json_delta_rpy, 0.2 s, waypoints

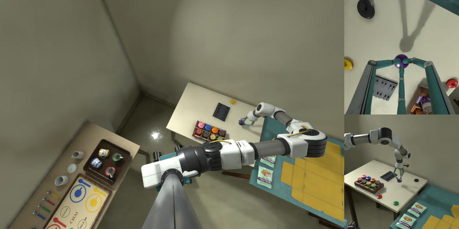R 208 -704 64, 0 -1 -100, -67 74 -1, 8, tips 0 -9 199, 7 5 199, -11 7 199. Base. Camera 31 -29 1142, 35 -8 -93, -25 -97 -1

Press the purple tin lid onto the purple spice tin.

{"arm": {"position": {"x": -12.4, "y": 61.1, "z": 24.2}, "rotation": {"roll": 0.4, "pitch": 0.4, "yaw": -3.5}, "grip": 0.00, "thumb": {"thumb_x": 0.0, "thumb_y": 12.9, "thumb_z": -4.3}, "index": {"index_x": -16.5, "index_y": -10.0, "index_z": -7.6}, "middle": {"middle_x": 16.4, "middle_y": -10.1, "middle_z": -7.5}}, "base": {"forward": -0.1, "left": 0.1, "turn_left": 0.0}}
